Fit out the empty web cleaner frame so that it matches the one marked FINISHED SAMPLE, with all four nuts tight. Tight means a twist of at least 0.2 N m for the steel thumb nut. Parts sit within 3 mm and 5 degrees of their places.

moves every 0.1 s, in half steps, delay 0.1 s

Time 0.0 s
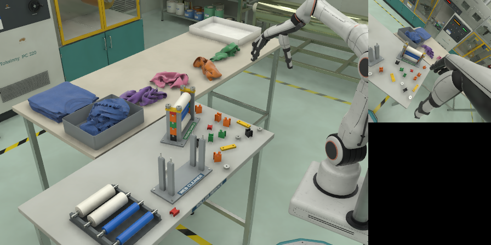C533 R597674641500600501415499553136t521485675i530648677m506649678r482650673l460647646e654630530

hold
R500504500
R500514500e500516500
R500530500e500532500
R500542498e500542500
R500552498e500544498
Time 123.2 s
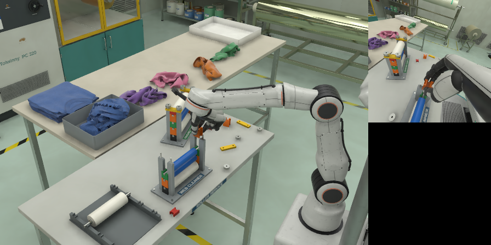C533 R516724581475594523566499575017t521547676i534585678m509586677r486560580l469560572e616661524

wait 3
R504496501
hold
R502498500
hold
R502502500
R502506500
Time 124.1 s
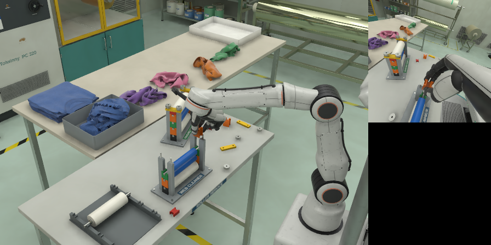C533 R516724581475594523566499575017t521547676i534585678m509586677r486560580l469560572e616661524

R502510500
R502514500
R502518500
R502522500
R502530500
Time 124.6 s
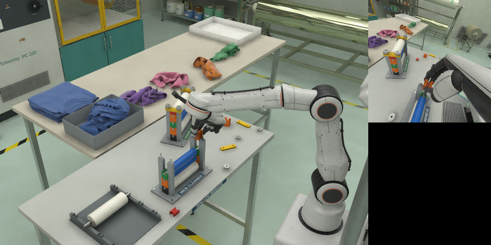C533 R516728581475594523566499575017t521547676i534585678m509586677r486560580l469560572e616661524

R502540500
R502542500
R502534500
R502524500
R504516501
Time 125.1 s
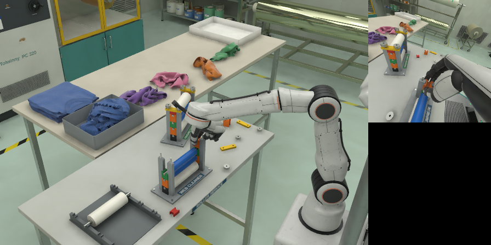C533 R516738581475594523566499575017t521547676i534585678m509586677r486560580l469560572e614661524

R504508501
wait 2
R502500500t502518495i498490497m499492497
Rt501506498i499497499m500497499
Rt500499500i500501500m500501500
Rt500499500i500501500m500501500
Rt500499500i500502500m500502500
Rt500498500i500502500m500502500
Rt500495500i500507500m500506500r500499502l500499502
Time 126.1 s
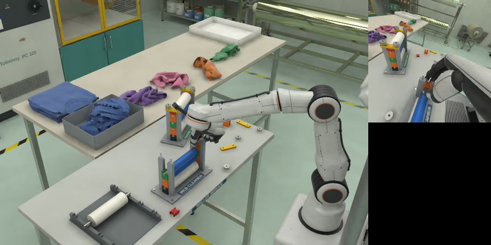C533 R516740581475594523566499575022t521544676i534587678m509588678r486560580l469560572e614661524

Rt500494500r500498506
Rt500497500i500504500m500503500r500498505l501497507
Rt500499500r500498510l502496506
Rl501498507
Rr500499506l501499505
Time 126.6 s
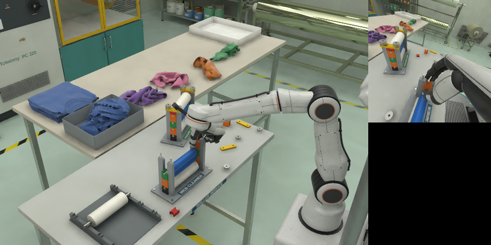C533 R516740581475594523566499575033t521539676i534594678m509593678r486557589l470555579e614661524

Rr500500503l500501504
Rl500500503
hold
R502494500t500499500i500501500m500502500
R502474500
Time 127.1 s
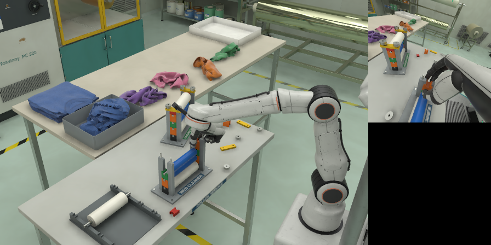C533 R516740581475594523566499575033t521539676i534594678m509593678r486557594l469555585e614661524

R504446501
R510412511t500499500i500501500
R518400527
R537434565500496500500
R556488597500490500500
